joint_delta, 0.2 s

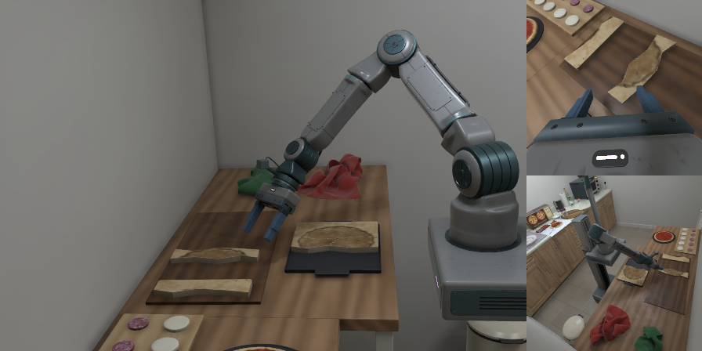R joints 62 51 53 116 19 15 91, 584 -47 78, 47 53 -71, 71 -70 -6, 81. Torso joints 572. Base. Camera 299 1422 707, 17 -94 -31, -99 -15 -7

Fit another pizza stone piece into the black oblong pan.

R477495500518543396536500 B500500500
